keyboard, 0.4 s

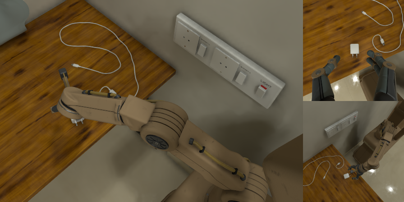R -193 786 468, -23 84 50, 91 0 41, 60, tips 0 -38 122, 10 37 123, -10 37 123. Camera 932, 3 85 52, 100 -4 0

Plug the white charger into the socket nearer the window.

> f38 x1
